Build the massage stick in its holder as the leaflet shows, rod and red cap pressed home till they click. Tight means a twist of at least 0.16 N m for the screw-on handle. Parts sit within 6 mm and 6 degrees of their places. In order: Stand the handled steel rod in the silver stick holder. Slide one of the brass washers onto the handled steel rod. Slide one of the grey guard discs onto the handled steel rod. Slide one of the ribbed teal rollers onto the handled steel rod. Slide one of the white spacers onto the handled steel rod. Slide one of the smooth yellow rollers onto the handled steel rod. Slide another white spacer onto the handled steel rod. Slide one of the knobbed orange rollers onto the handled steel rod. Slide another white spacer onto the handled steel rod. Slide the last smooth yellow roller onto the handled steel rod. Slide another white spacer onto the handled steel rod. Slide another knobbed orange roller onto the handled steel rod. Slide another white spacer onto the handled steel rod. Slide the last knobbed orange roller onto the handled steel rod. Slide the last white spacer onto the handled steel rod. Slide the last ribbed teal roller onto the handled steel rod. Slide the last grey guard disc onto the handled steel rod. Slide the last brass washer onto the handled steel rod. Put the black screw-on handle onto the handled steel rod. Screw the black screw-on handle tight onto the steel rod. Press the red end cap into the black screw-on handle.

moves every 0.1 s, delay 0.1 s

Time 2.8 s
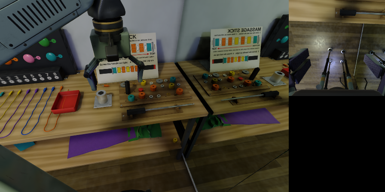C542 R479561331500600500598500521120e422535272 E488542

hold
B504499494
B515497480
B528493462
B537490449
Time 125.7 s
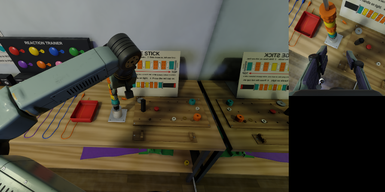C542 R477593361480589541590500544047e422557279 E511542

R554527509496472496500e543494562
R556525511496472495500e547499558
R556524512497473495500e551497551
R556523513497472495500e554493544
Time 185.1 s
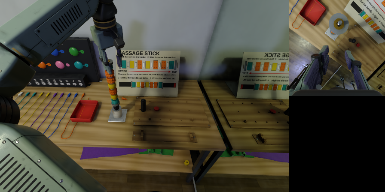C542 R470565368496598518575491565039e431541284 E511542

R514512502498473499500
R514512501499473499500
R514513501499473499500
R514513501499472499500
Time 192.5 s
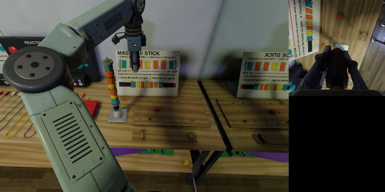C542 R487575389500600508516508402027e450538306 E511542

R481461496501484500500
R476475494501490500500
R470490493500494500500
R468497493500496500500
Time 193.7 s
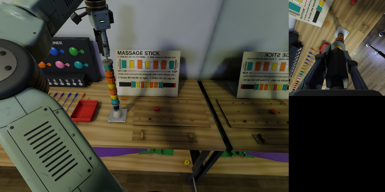C542 R459556382497599510548510413027e444531295 E511542

R500502500498500499500
R500505501496500499500
R500506502495500499500
R500506501495500499500
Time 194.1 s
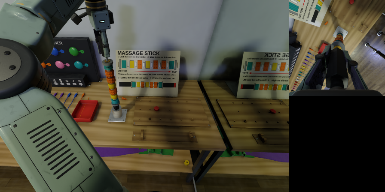C542 R459557383498600507548507413027e445532297 E511542

R500506500497500499500
R499506500498500499500
R499506500498500499500
R500505501
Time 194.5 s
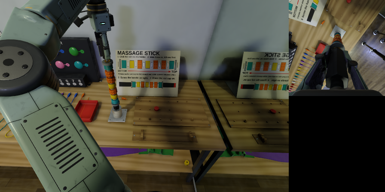C542 R459560383500600502548502412027e447533299 E511542

hold
R500501500500500500500
hold
hold
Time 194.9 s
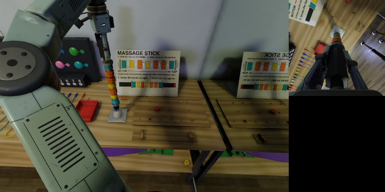C542 R459561383500600500548500412027e447534300 E511542

R500501500500522500500
R500501500500544500500
R500501500500553500500
R500501500500553500500
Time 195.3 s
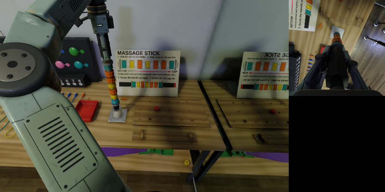C542 R459561383500600500519500402027e446535301 E511542

R500501500500554500500
R500501500500555500500
R500501500500554500500
R500501500500553500500
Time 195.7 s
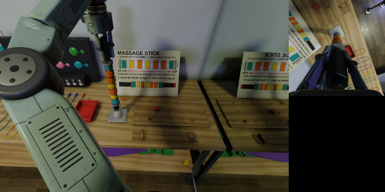C542 R459561383500600500443500418027e446538302 E511542

R500501500500554500500
R500501500500553500500
R500502500500552500500
R500502500500554500500
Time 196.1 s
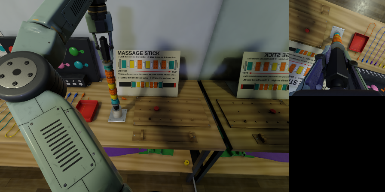C542 R459561383500600500402500481027e445540303 E511542

R500502500500553500500e499501500
R500502500500554500500
R500502500500553500500e499500499
R500502500500554500500
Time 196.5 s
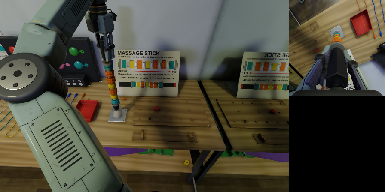C542 R459561383500600500417500556027e445541304 E511542

R500502500500554500500e499500499
R500502500500554500500
R500502500500553500500e499500500
R500502500500553500500
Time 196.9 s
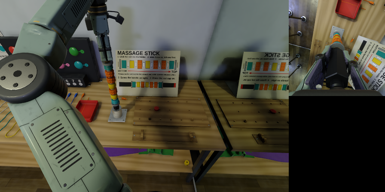C542 R459561383500600500482500598027e445541304 E511542

R500502500500554500500e499500500
R500502500500554500500
R500502500500553500500e499500500
R500502500500554500500
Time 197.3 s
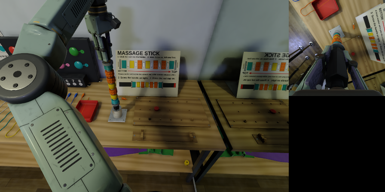C542 R459561383500600500557500582027e445541304 E511542

R500502500500553500500e499501500
R500502500500550500500
R500502500500532500500
hold
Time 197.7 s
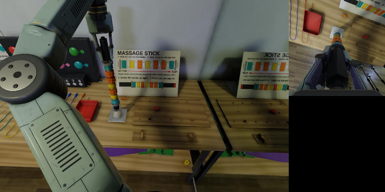C542 R459561383500600500598500520027e445541304 E511542

hold
hold
R500500500
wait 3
R500500500500500500513
hold
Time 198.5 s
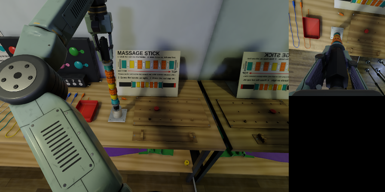C542 R459561383500600500600500509027e445541304 E511542

hold
hold
hold
hold
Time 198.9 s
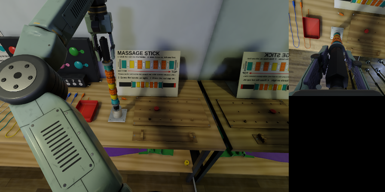C542 R459561383500600500600500509040e445541304 E511542

R500500500500492500500
R500501500500471500500
R500502500500454500500
R500501500500447500500e501492496
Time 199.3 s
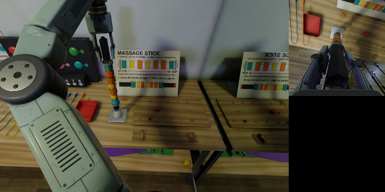C542 R459561383500600500596500528040e445541303 E511542

R500500500500445500500
R500499500500446500500
R500500500500447500500
R500500500500446500500
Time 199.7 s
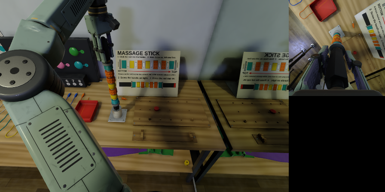C542 R459562383500600500547500588040e445538302 E511542

R500500500500445500500
R500500500500445500500
R500500500500446500500
R499500500500446500500
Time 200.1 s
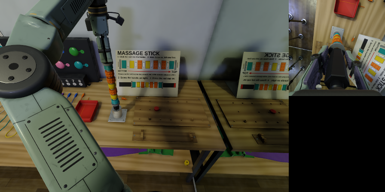C542 R459562383500600500470500595040e446536301 E511542

R500500500501447500500
R500500500501445500500
R500499500500446500500
R500500500500446500500
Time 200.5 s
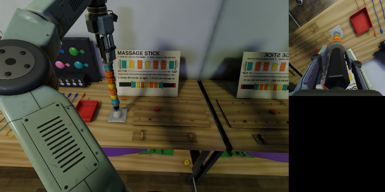C542 R459562383500600500410500544040e447533299 E511542

R500500500500445500500e501498500
R500500500500446500500
R500500500500446500500e500500500
R500500500500447500500e499502501
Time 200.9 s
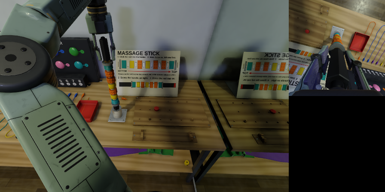C542 R459562383500600500406500465040e448531299 E511542

R500500500500446500500
R500500500500446500500e500501500
R500500500500446500500
R500501500500446500500e500500500
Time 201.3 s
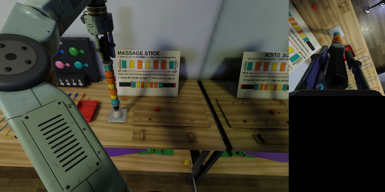C542 R459562383500600500460500408040e448531299 E511542

R500500500500446500500e499502501
R500500500500446500500
R500500500500453500500
R500499500500474500500
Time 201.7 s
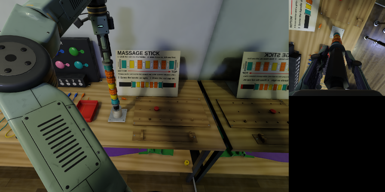C542 R459562383500600500538500407040e448531299 E511542

hold
hold
hold
R500500500500500500460
hold
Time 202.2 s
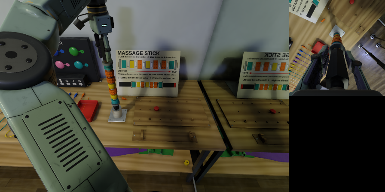C542 R459562383500600500558500418040e448530298 E511542

hold
hold
hold
hold
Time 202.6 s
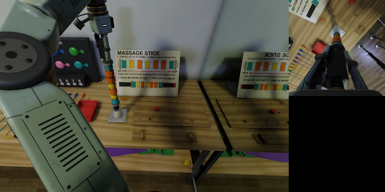C542 R459562383500600500558500419028e448530298 E511542

hold
hold
R500500500500509500500
R500500500500529500500
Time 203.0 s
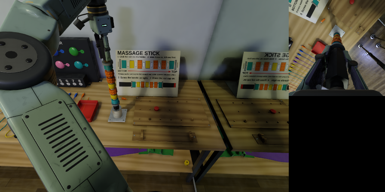C542 R459562383500600500558500419027e448530298 E511542

R500500500500547500500
R500500500500552500500
R500500500500554500500
R500500500500554500500
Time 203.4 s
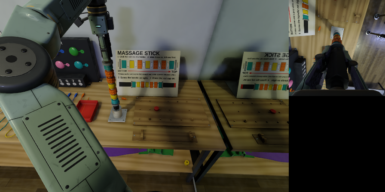C542 R459562383500600500504500400027e447532299 E511542

R500500500500554500500
R500500500500554500500
R500500500500554500500
R500500500500554500500
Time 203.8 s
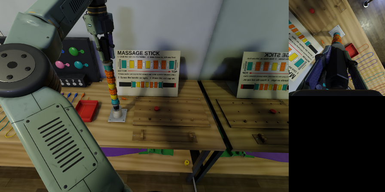C542 R459562383500600500431500428027e446535301 E511542

R500500500500554500500
R500500500500555500500
R500500500500553500500
R500500500500554500500
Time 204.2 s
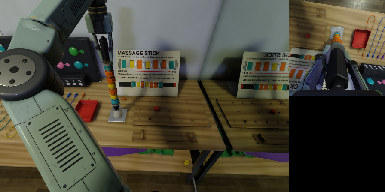C542 R459562383500600500400500499027e445538302 E511542

R500500499500555500500
R500500500500555500500
R500500500500553500500
R500500500500553500500
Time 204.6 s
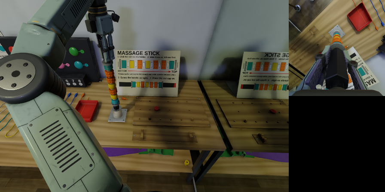C542 R459562383500600500431500572027e445540303 E511542

R500500500500553500500e500500500
R500500500500553500500
R500501500500554500500e500499499
R500501500500555500500
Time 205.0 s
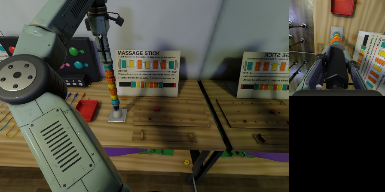C542 R459562383500600500502500600027e445541303 E511542

R500501500500555500500e500499500
R500501500500554500500
R500501500500554500500e499500500
R500501500500553500500
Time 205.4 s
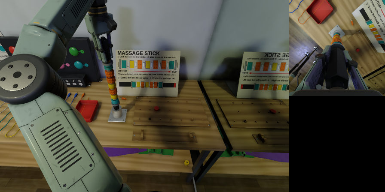C542 R459562383500600500574500567027e445541303 E511542

R500501500500545500500
R500500500500526500500e500499499
hold
R500500500500501500500
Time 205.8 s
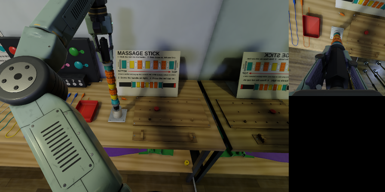C542 R459562383500600500599500512027e444542304 E511542

hold
hold
R500500500500500500513
hold
hold
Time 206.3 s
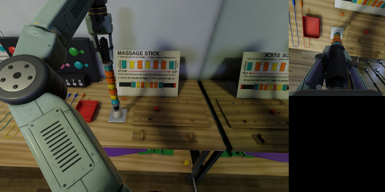C542 R459562383500600500599500511029e445541303 E511542

hold
R500500500500491500500
R500500500500471500500
R500500500500454500500
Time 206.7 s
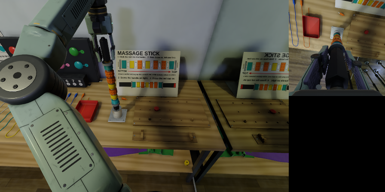C542 R459562383500600500599500516040e445541303 E511542

R500500500500447500500
R500500500500445500500
R500500500500445500500
R500500500500446500500
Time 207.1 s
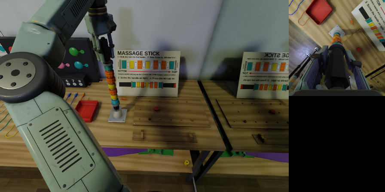C542 R459562383500600500562500578040e445539302 E511542

R500500500500447500500
R500499500500447500500
R500500500500445500500
R500500500500445500500
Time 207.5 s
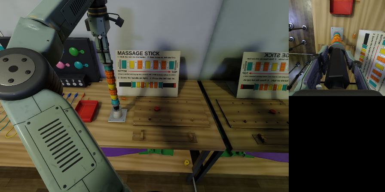C542 R459562383500600500487500599040e445537301 E511542

R500500500500445500500
R500499500500446500500
R500500500500446500500
R500500500500447500500e504490495
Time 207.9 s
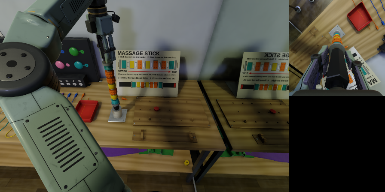C542 R459562383500600500419500558040e446534300 E511542

R500500500500447500500e503494497
R500500500500446500500e500500500
R500500500500446500500
R500500500500446500500e500499499
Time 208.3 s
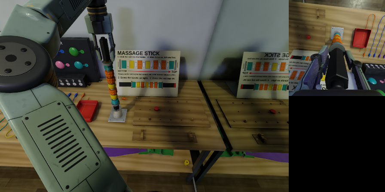C542 R459562383500600500401500483040e447532299 E511542

R500500500500446500500e500501500
R500500500500446500500
R500500500500445500500e499502501
R500500499500445500500
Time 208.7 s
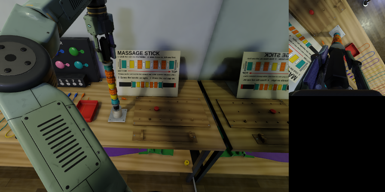C542 R459562383500600500444500417040e448531298 E511542

R500501500500445500500
R500499500500446500500e499501500
R500499500500446500500
R499501500500453500500
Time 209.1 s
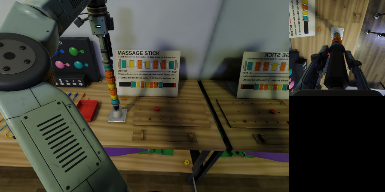C542 R459562383500600500521500402040e447531298 E511542

R500500500500475500500
hold
hold
R500500500500501500460
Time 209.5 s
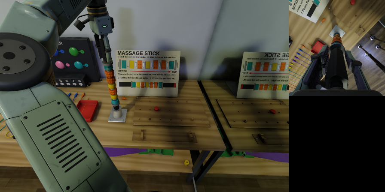C542 R459562383500600500560500420040e448530298 E511542

R500500500
hold
hold
hold
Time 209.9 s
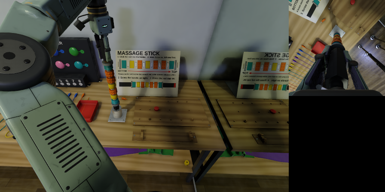C542 R459562383500600500560500420028e448530298 E511542

hold
hold
hold
R500500500500501500500
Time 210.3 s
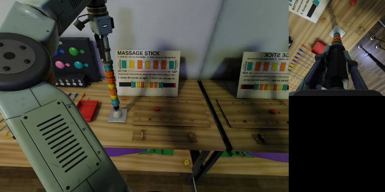C542 R459562383500600500560500420027e448530298 E511542

R500500500500518500500
R500500500500539500500
R500500500500551500500
R500500500500554500500
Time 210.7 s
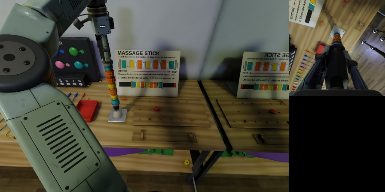C542 R459562383500600500535500406027e447531298 E511542

R500500500500554500500
R500500500500555500500
R500500500500554500500
R500500500500554500500
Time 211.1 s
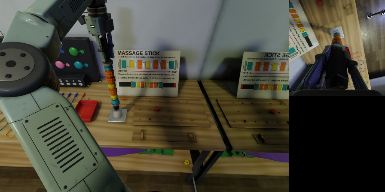C542 R459562383500600500457500410027e446535300 E511542

R500500500500555500500
R500500500500554500500
R500500500500554500500
R500501500500554500500
